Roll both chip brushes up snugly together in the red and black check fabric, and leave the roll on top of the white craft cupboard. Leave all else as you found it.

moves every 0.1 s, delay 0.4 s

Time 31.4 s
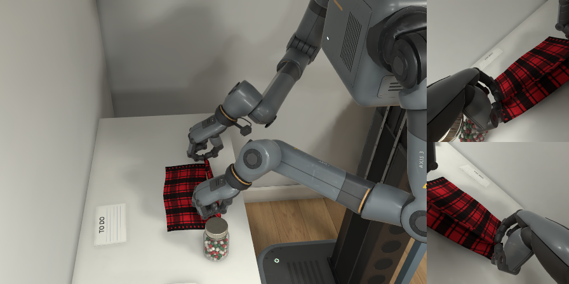C539 R495705482500600501400500491000t518536607i524552608m506545563r486543556e571654559 L499703430500600500600500509000t517464607i524449608m506455563r486458556e603654390

R499504500t500503499m500500501r500500501 L499505500t501496498i500503498m500500501r500500501
R500502500t500500499i500502500m500499505r500499504 Lt500500499i500498499m500501505r500501505
Rt500497501i501507501m500499509r500497507 Lt500504500i501492500m500501510r500502508
Rt500495501i501509501m500501508r500499506 Lt500505501i501490501m500500508r500500507
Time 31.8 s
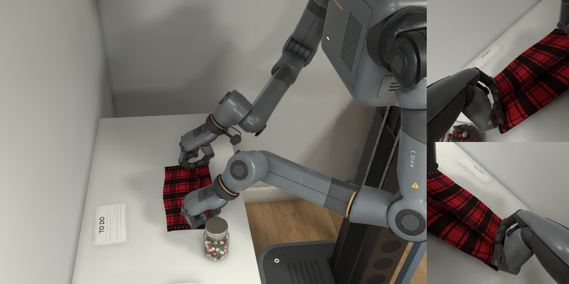C539 R490712482500600501400500491000t518536607i524552608m506545563r486543556e568655556 L493710430500600500600500509000t517464607i524449608m506455563r486457556e598655391

Rm500500506r500500506 Lt500505501m500500506r500500506
Rm500500504r500500504 Lm500500504r500501504
Rt500499500 Lt500501500i500499500
Lm500500501r500501501
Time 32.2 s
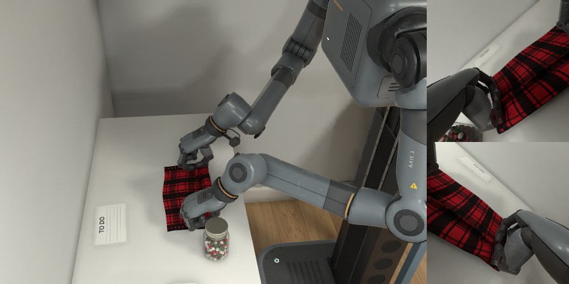C539 R490713482500600501400500491000t517536607i525554608m506544568r487541560e568655556 L493712430500600500600500509000t517464607i525447608m506456568r487459560e597655391

Rr500500501
hold
hold
R500497500 L500497500
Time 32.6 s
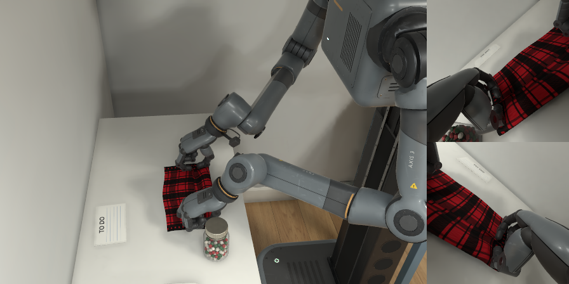C539 R490713482500600501400500491005t517531608i525561609m506544575r487540566e568655556 L493712430500600500600500509005t517469608i525439609m506456575r487460567e597655391

R500493500 L500494500
R497487500 L497488500
R491483499t500498500i500503500 L492483499t500503500i500497500
R481479498t500497500 L483479499
R473479497500500499500e477496495 L475480498
R468484496e474495493 L469484497
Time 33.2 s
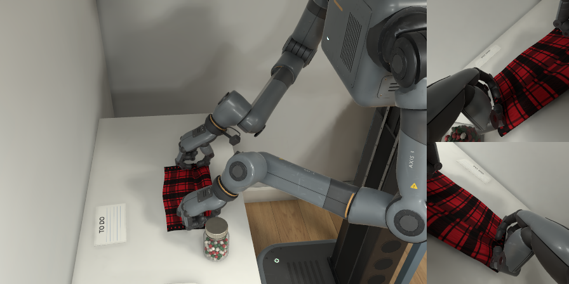C539 R490711482500600500400500491005t517531608i525561609m506544575r487540567e568655556 L493710430500600500600500509005t517469608i525439609m506456575r487460567e597655391

R467489497e476495491 L468489497
R473493498 L475494498
R483497498 L483497498
R492499499
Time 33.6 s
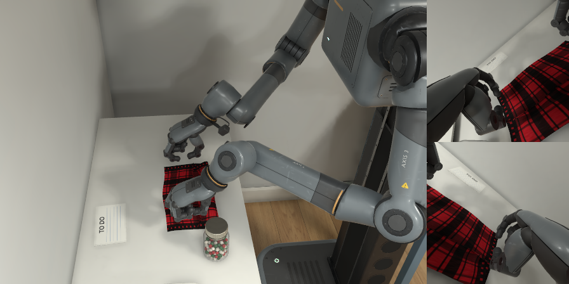C539 R481702481500600500400500491009t517529608i525564609m506544575r487540567e562654555 L484701429500600500600500509009t517471608i526436609m506456575r487460567e591655391

L498499500
hold
hold
R500501500 L500501500
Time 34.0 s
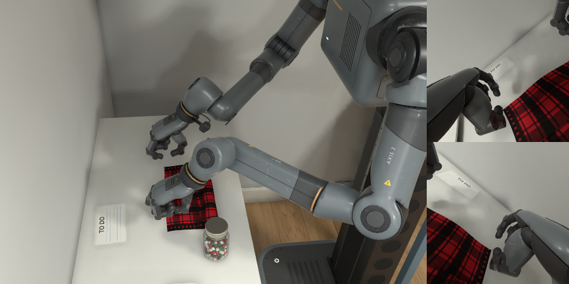C539 R471700480501600501400501491009t517528608i525564609m506544575r487540567e553653551 L474699428500600500600500509009t517471608i526436609m506456575r487460567e581655392

R500509501 L500509499499499499500
R500517501499500499500 L501518498
R500522501 L500521498500500499500
R500521501500501499500 L500521498500500498500
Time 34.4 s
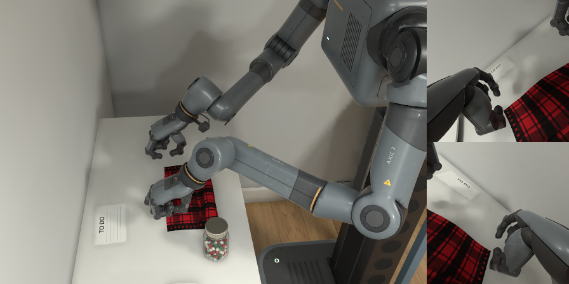C539 R471700480500600501400501491009t517528608i525564609m506544575r487540567e553653551 L474699428500600500600500509009t517471608i526436609m506456575r487460567e581655392

R501518501500501499500 L500518499
R500514500 L501514500
R500509500 L501509500
R501506500 L500506500
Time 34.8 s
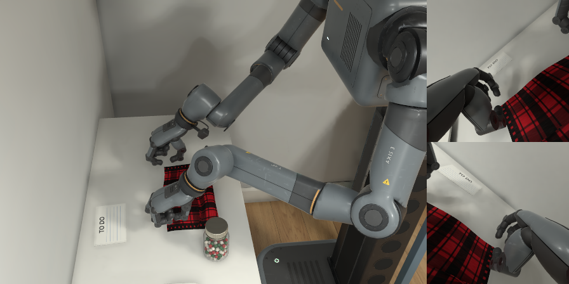C539 R471708481502600500400502491009t517528608i525564609m506544575r487540567e554653550 L475706427502600500600498510009t517471608i526436609m506456575r487460567e581655393

R501505500 L500505500
R500504500 L500504500
R500503500 L501504500
R500504500 L501505500
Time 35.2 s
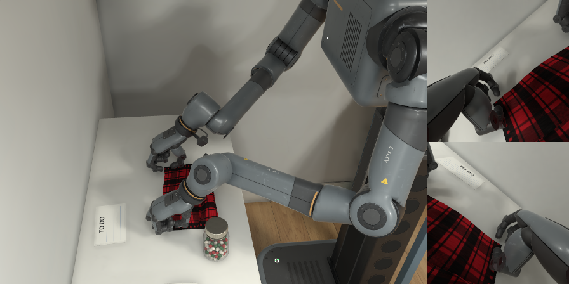C539 R471713480502600500400502491009t517528608i525564609m506544575r487540567e554654549 L475712427503600500599497510009t517471608i526436609m506456575r487460567e580656394

R500505500
Rt500503500i500497500 Lt500497501i500502501
Rt500505500i500495500 Lt500495500i499504500
hold
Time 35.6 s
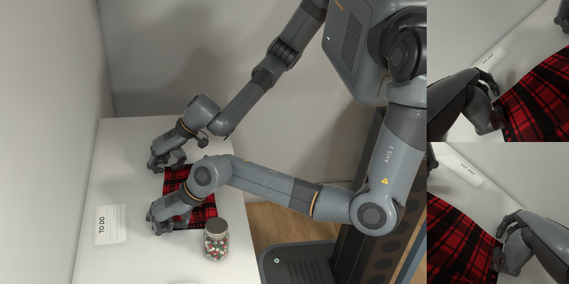C539 R471714481502600500400502491009t517528607i525564609m506544575r487540567e555654548 L475713427502600500600498510009t517472607i526436609m506456575r487460567e580656394

Ri500496501 L501504500i499505500
Rt500501501i500496501
Rt500501501i500496501 Lt500499501i499504501
Rt500502501i500495500 L501504499t500499501i499504501
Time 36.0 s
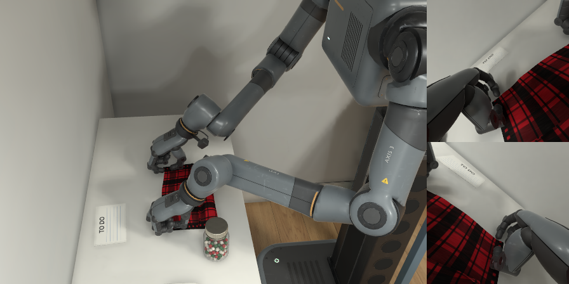C539 R471714480502600499400502491004t517532607i525561608m506544575r487540567e555654548 L474713427502600500600498510005t517468607i525438608m506456575r487460567e580656394

Rt500503501i500495500 Lt500498501i500504501
Rt500503501i500495500 L501505499t500497501i499504501
R500505501t500503501i500496500 Li500505500
Rt500500501i500496500 Lt500497501
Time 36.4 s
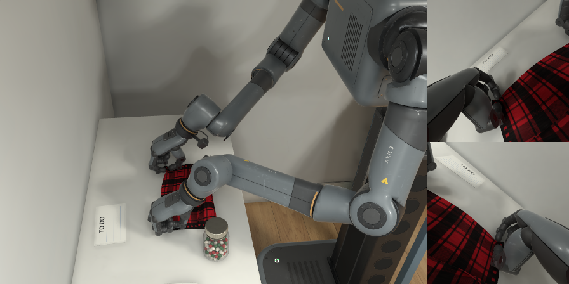C539 R471714480502600499400502491000t517534607i525556609m506544575r487540567e555654548 L475713427502600500600498510000t517466607i525443608m506456575r487460567e580656394

Rt500499500i500499500 Lt500497500i500505499
Rt500502499i500497498m500500499r500500499 Lt500501500
Rt501505498i500495497m500500497r500500497 Lt500499500i500502499r500500499
L501505499t501496498i500504497m500500497r500500497
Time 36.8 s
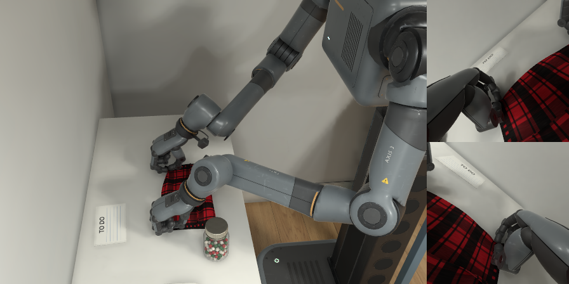C539 R471714480502600499400502491000t517536607i524552609m506544575r487540567e555654548 L475713427502600500600498510000t517463607i524448609m506456575r487460567e580656394

R501504501m500500497r500500497
Rm500500497r500500497 L501504499i500504498m500500497r500500497
Rt500504499m500500497r500500497 Lm500500497r500500497
Rm500500497r500500497 Lm500500497r500500497
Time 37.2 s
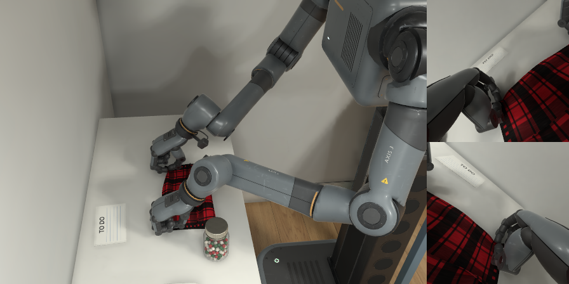C539 R471714480502600499400502491000t518536607i524551608m506544573r487540565e555654548 L474713427502600500600498510000t517464607i524449609m506456575r487460567e580656394

Rm500500497r500500497 Lm500500497r500500497
Rm500500497 Lm500500497r500500497
Rm500500497r500501497 L501503499m500500497
R502499500m500500497 L503498500m500500497r500499497
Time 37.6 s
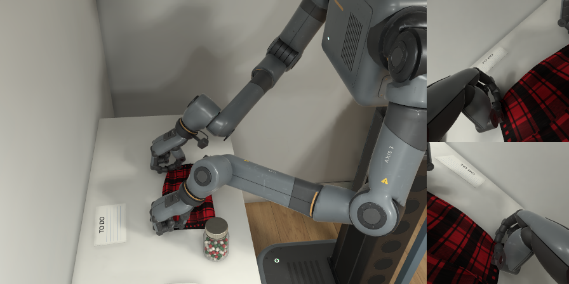C539 R471714480502600499400502491000t518536607i524551608m506544570r487541561e555654548 L475713427502600500600498510000t517463606i524449608m506456571r487460563e580656394

R505492500m500500497 L505492501m500500497
R508485500m500501498r500501499 L507485501m500500497
R511481501 L511480502m500499498r500499499
R517477501r500501499 L517476503
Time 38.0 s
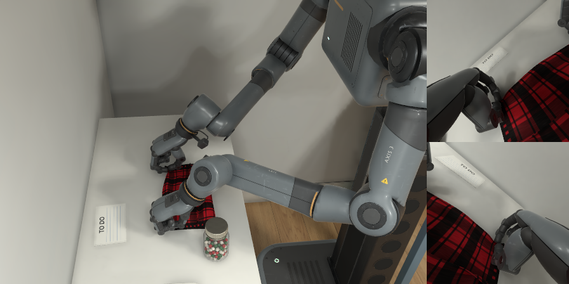C539 R471714480502600500400502491000t517536607i524551608m506544566r487541558e555654548 L475713427502600500600498510000t517463607i524449608m506456567r487460559e580656394

R523475502 L522474503r500499499
R528478503 L527477502r500499499
R532483504e517500513 L532482502
R535491503 L535492503
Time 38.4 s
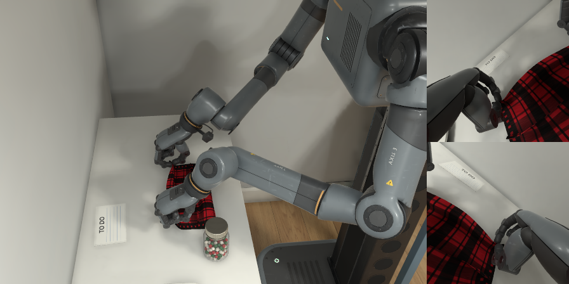C539 R475708480502600500400502491000t517536607i524551609m506545564r487542557e557654550 L479706428502600500599498510000t517463607i524449609m506455564r487458557e583656393

R535501504 L536501504
R533511503 L534510504
R531518503 L530517503e528494497
R525523503 L524522502e522494498
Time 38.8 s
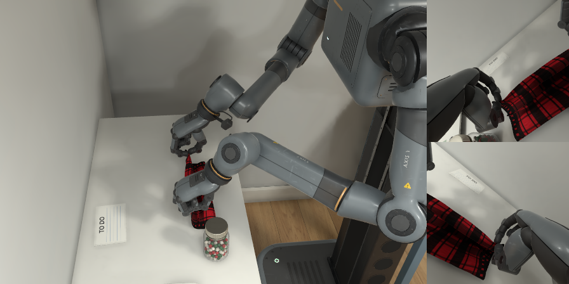C539 R487699482502600499400502491000t517536607i524551609m506545564r486543556e564655555 L491697429502600500600498510000t517463607i524449609m506455564r486457556e593655391

R520525502 L520525502e518496500
R513522502 L514522501
R508516501 L509516501
R505511501 L505511501
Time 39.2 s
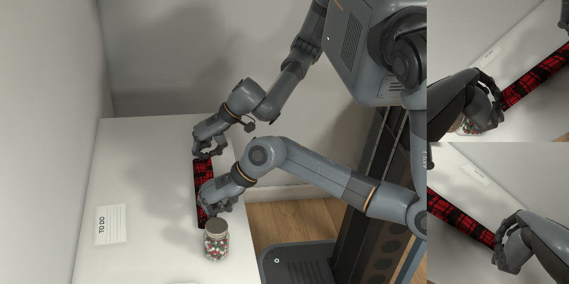C539 R501704483502600500400502491000t517536607i524551609m506545564r486543556e574655559 L505702430502600499600498510000t517463607i524449609m506455564r486457556e606653390

R503508500 L503508501
Rt501502499i500499498m500499502r500499502 Lt501498499i500501498m500501502r500501502
R500502500t500498500i500505500m500500506r500499505 L500502500t500502500i500495500m500502507r500501505
Rt500496500i501510500m500499510r500498509 Lt500505501i501491500m500500508r500502509
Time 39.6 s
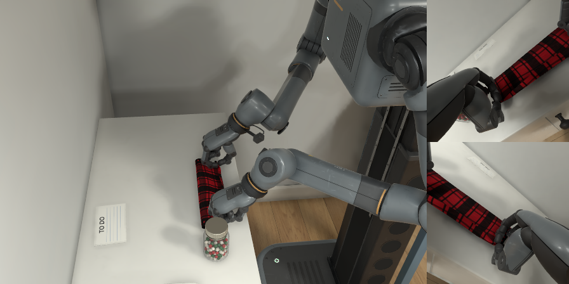C539 R507712483502600500400502491000t517536607i524551609m506545564r486543556e579655560 L511710431503600499600498510000t517463607i524449609m506455564r486457556e612652390

Rt500495501i501510501r500499508 Lt500506501i501491501m500499507r500502508
Ri501509501m500500505 Lt500504501m500500506r500501505
Rm500500503 Lr500500503
Ri500504501r500500501
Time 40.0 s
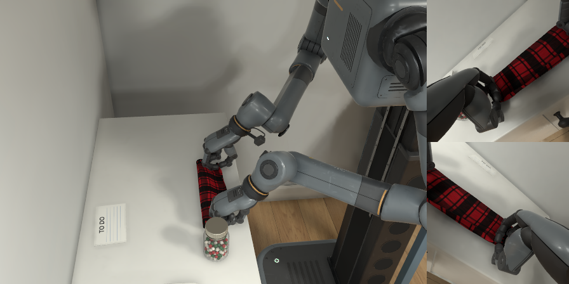C539 R507714483502600500400502491000t517536607i524552608m506544566r487542558e580655560 L511712431503600499600498509000t517463607i524448608m506456566r487458558e613652390

Rm500500501 Lr500500501
Ri500501501
hold
Ri500500501
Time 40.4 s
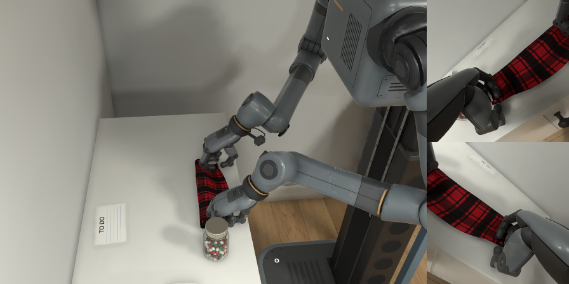C539 R507714483502600499400502491005t517532608i525563608m506544575r487541566e580655560 L511712431503600499600498510004t517469608i525439609m506457575r487460566e612652391

Ri500500501
R500500500t500497500i500503501 Lt500503500i500497500
R500498500 L500497500
R500496500 L500494500
R500491502i500501500 L499490501
R500486505t500497500i500502499e498496508 L498486504500499500500t500502500i500498500
R501481512t500495500i500503499 L495482509500497500500t500508500i501492500
R501477520 L493482516500495501500t500512501i501487500
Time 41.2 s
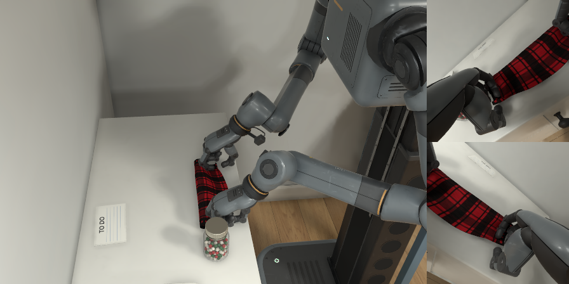C539 R507713483502600500400502491009t517529608i526565610m506544575r487541566e580655560 L511711431502600499600498510008t517471608i525436609m506457575r487460567e613652390

R501475530501499501500 L489485523500494501500t500511501
R501474537 L487489527500493501500t500507500
R501474541 L485494530500492501500
R501474541500500501500e512471534 L484498531500491501500
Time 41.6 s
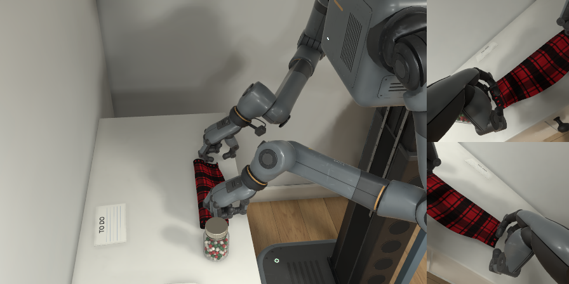C539 R507706487502600500400502491014t517525608i526568609m506544575r487541566e580653563 L509705434502600500599498513015t517476608i526431609m506457575r487460567e612653392

R501476536 L485499529500492501500e478508524
R501480530 L488500525500494501500e477505514
R501487522 L492501517500496500500e481502505
R500492514 L495501510501497500500e486501501
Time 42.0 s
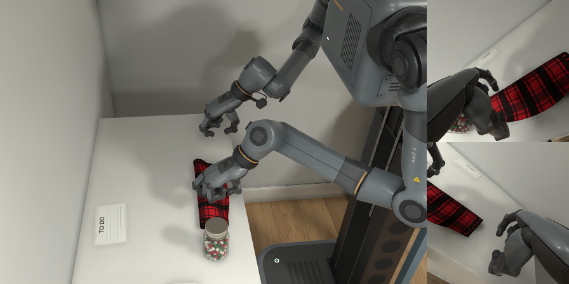C539 R508695503501600500400501491016t517524608i526569609m506544575r487541566e585645575 L504701446501600500597499524028t517484608i527423609m506457575r487460567e605658402

R500496506 L497500505e493500500
hold
R500499500 L500500500500500500500
hold
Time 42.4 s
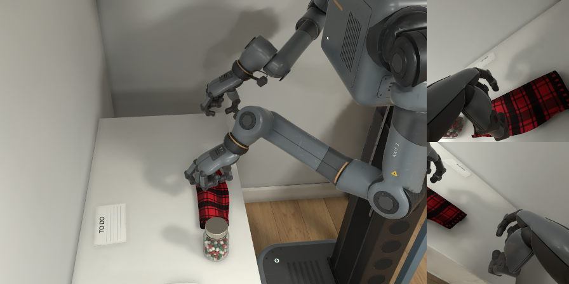C539 R508688515500600500400500491016t517524608i526569609m506544575r487541566e589634586 L499701455500600500595500532029t517485608i527423609m506457575r487460567e596660410

R500500500
hold
L499503500
L497508499
L495513499
L494517500499500500500
L495517500
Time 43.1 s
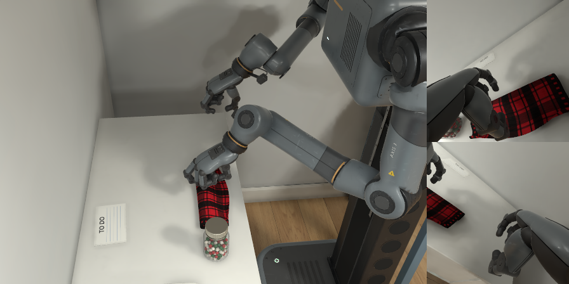C539 R508687516500600500400501491016t517524608i526569609m506544575r487541566e590632587 L499701456500600501594500533029t517485608i527423609m506457575r487460567e594660410

L497515500
L500511500
L500508500
L500505500
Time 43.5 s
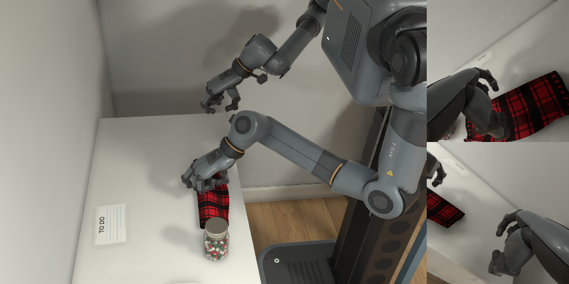C539 R508687516500600500400501491016t517524608i526569609m506544575r487541566e590632587 L497706456500600500594500533029t517485608i527423609m506457575r487460567e593660410

L500502500
hold
Lt500497500i500503500
Lt500495500i499505500
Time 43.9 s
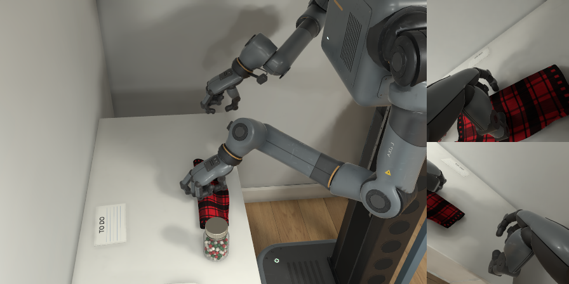C539 R508687516501600500400501491016t517524608i526569609m506544575r487541566e590632587 L496711456500600500594500533029t517485608i527423609m506457575r487460567e592660410

hold
Lt500496500i499505500
Li499505500
Lt500498500i499505500
Lt500498500i499505500
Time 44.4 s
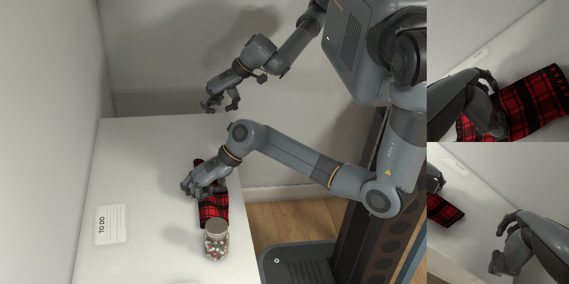C539 R508687516500600500400501491016t517524608i526569609m506544575r487541566e590632587 L496712456500600500594500533025t517482608i527425609m506457575r487460567e592660410

Lt500497500i499505500
Lt500497500i499505500
Lt500496500i499505500
Li499506500
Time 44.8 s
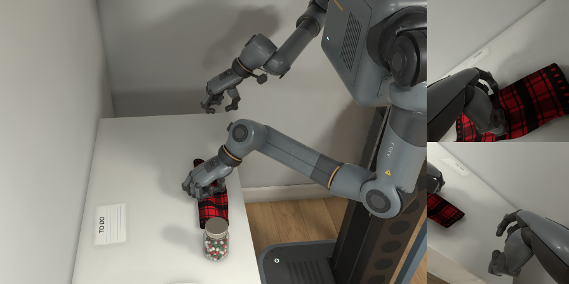C539 R508687516501600500400501491016t517524608i526569609m506544575r487541566e590632587 L496712456500600500594500533018t517478608i526431609m506457575r487460567e592660410

Lt500496499
Lt500499499i500502499
Lt501496498i500504497m500500499r500500499
Lt501493497i499507496m500500497r500500497
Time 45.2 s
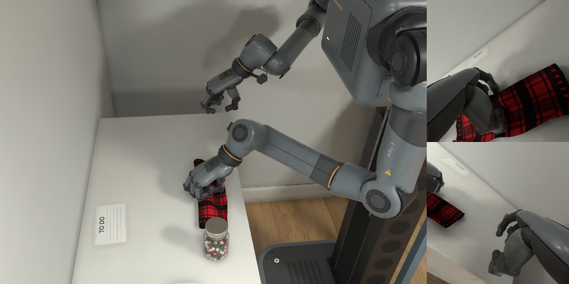C539 R508687516500600500400501491016t517524608i526569609m506544575r487541566e590632587 L496712456500600500594500533013t517476608i525437609m506457575r487460567e592660410

Lt501492497i499508496
Lm500500497r500500497
Lm500500497r500500497
Lm500500497r500500497
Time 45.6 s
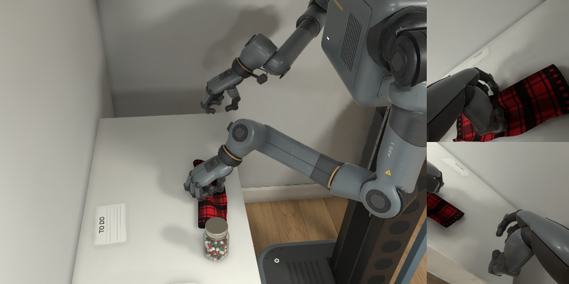C539 R508687516500600500400501491016t517524608i526569609m506544575r487541566e590632587 L496712456500600500594500533012t517475608i525438610m506457575r487460567e592660410

Lm500500497r500500497
Lm500500497r500500497
Lm500500497
L499497499m500500497r500499497
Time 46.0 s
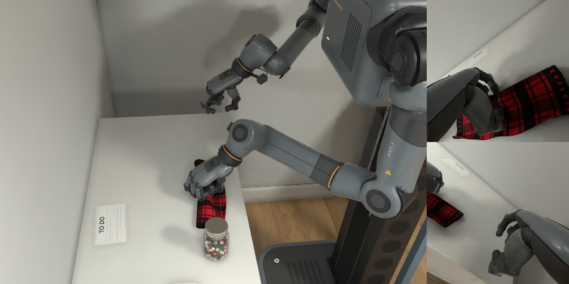C539 R508687516500600500400501491016t517524608i526569609m506544575r487541566e590632587 L496712456500600500594500533010t516474608i525438609m506456572r487460564e592660410

L498492499m500500497e496500497
L494486499e489499492
L490483499m500499498r500499499e483498490
L485480499e482498494
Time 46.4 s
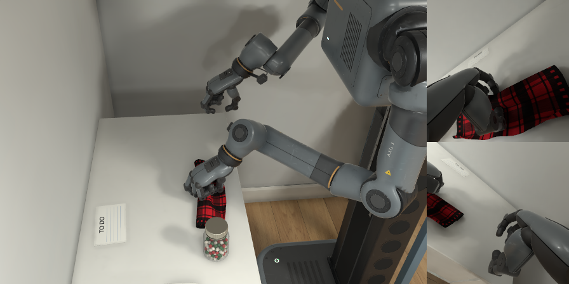C539 R508687516500600500400501491016t517524608i526569609m506544575r487541566e590632587 L496712456500600500594500533010t516474608i525438609m506456567r487460559e592660410

L484481499t502495498i500506498r500499499e484499500
L484483499t501497498i499505498r500499500
L486488498i499504499m500500501r500500501
L491497499m500500502r500501502
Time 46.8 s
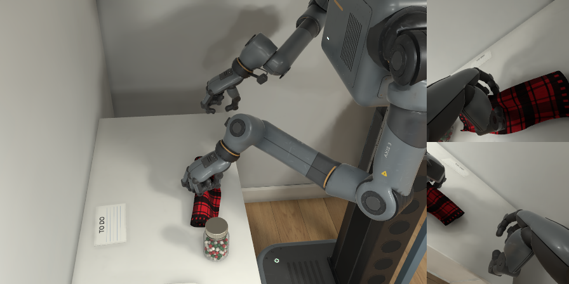C539 R508687516500600500400500491016t517524608i526569609m506544575r487541566e590632587 L494708455500600500594500533009t516473608i525439609m506456565r487459557e588660408

L496505499m500500503r500501502
L501510500i499505498
L506513501r500500501
L511513501
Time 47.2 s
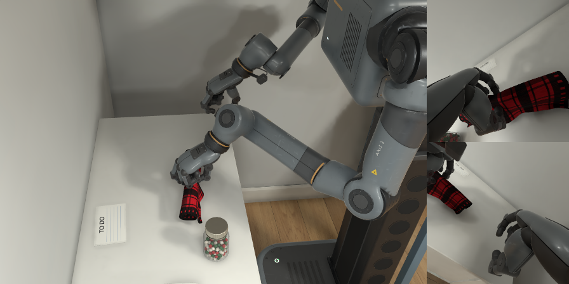C539 R508687516501600500400501491016t517524608i526569609m506544575r487541566e590632587 L487700455500600500594500533009t516473608i525439609m506455564r486457557e582660408

L514511501t501497498
L515510501i499506497
L516508502t501496498m500500499e515501502
L516507502r500500499e516501502
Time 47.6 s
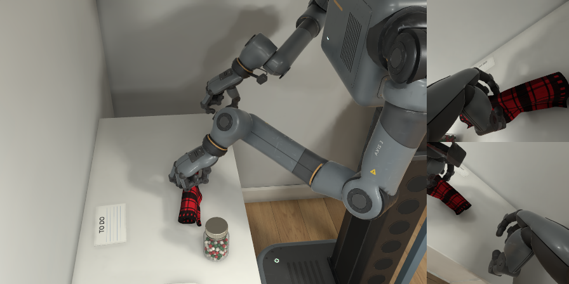C539 R508687516501600500400501491016t517524608i526569609m506544575r487541566e590632587 L487704455500600500594500533009t516473608i525438610m506455567r487458559e582660408

L516506502
L514504501m500500499
L511503501
L507503500m500500499r500499499
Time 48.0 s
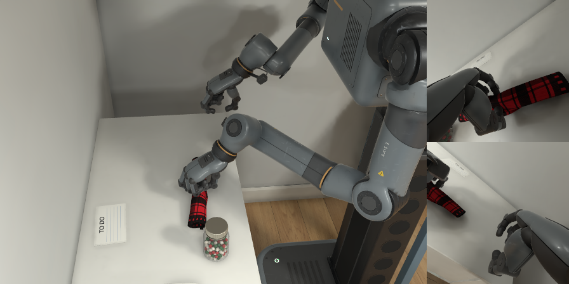C539 R508687516501600500400501491016t517524608i526569609m506544575r487541566e590632587 L492708455500600500594500533009t516473608i525439610m506455567r487458559e588660408

L504502500
L502502500t501499499i500501499m500500502r500500501
Lt501506501i501492500m500500506r500501505
Lt501510501i501486500
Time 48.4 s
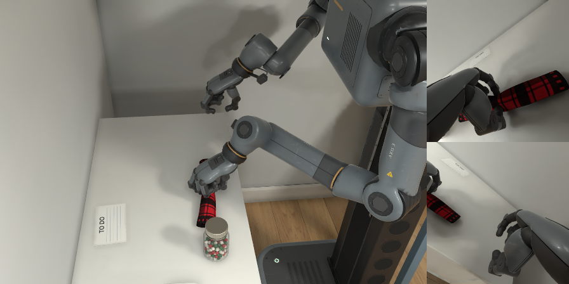C539 R508687516500600500400501491016t517524608i526569609m506544575r487541566e590632587 L499710456500600500594500533009t516473608i525439609m506455565r487458558e593660408

Lt501511501i501486500m500500506r500501506
Li501492500m500500505r500501505
Lt500502499m500501504
hold
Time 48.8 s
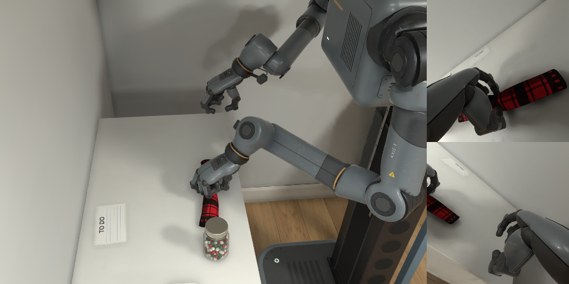C539 R508687516500600500400501491016t517524608i526569609m506544575r487541566e590632587 L500711456500600500594500533011t516473608i525437609m506456567r487458559e594660408

hold
Lt500500499
hold
hold
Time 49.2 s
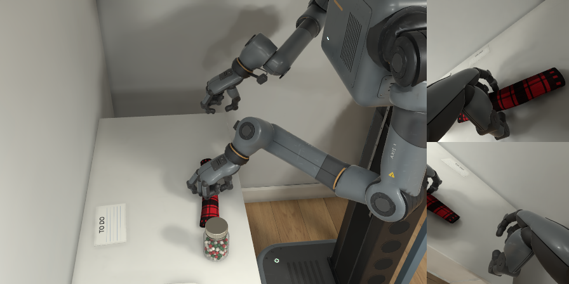C539 R508687516501600500400501491016t517524608i526569609m506544575r487541566e590632587 L500711456500600500594500533027t517484609i527424609m506456574r487459566e594660408

hold
L500499500t500501501i500499500
L500497500
L500493500t500501500
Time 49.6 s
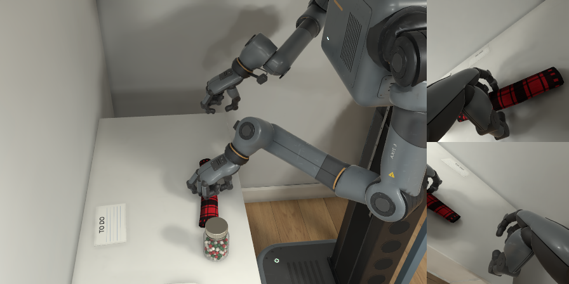C539 R508687516501600500400501491016t517524608i526569609m506544575r487541566e590632587 L500711456500600500594500533027t517483608i527424609m506456575r487460566e594660408

L501489499
L502483496
L504479493500501500500
L508476486500503500500
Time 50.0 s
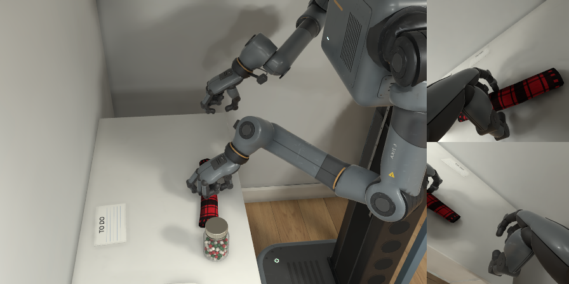C539 R508687516501600500400501491016t517524608i526569609m506544575r487541566e590632587 L500710456500600500594500533028t517484608i527423609m506456575r487460566e594660408

L511475478500505500500
L515475470500507500500e518491470
L518476464500508500500e522486465
L520476462500508499500e525482464
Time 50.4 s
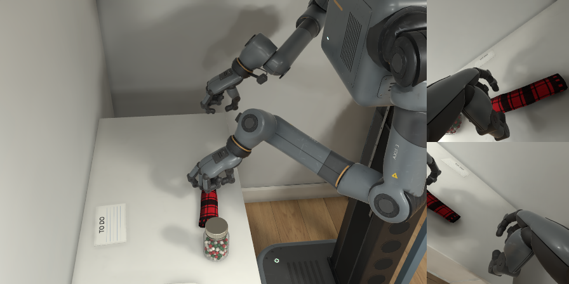C539 R508687516501600500400501491016t517524608i526569609m506544575r487541566e590632587 L501702454500600500595500532028t517484608i527423609m506456575r487460566e596660407

L519477462500508499500
L517479467500508500500
L514483473500506500500
L510488480500504500500
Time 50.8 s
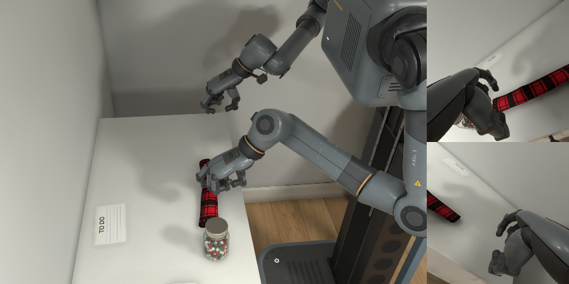C539 R508687516501600500400501491016t517524608i526569609m506544575r487541566e590632587 L508691440500600500598500522028t517484608i527423609m506456575r487460566e603656395

L506493487500503500500
L503497494
hold
hold
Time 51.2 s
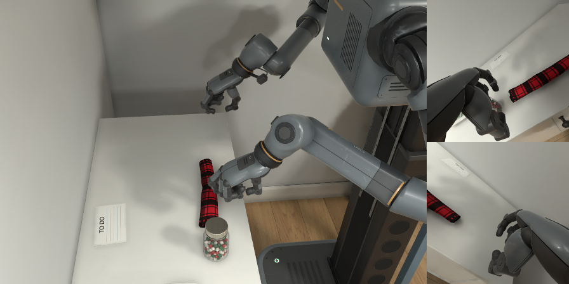C539 R508687516500600500400501491016t517524608i526569609m506544575r487541566e590632587 L515683427500600500599500511028t517484608i527423609m506456575r487460566e614647382

hold
hold
hold
hold
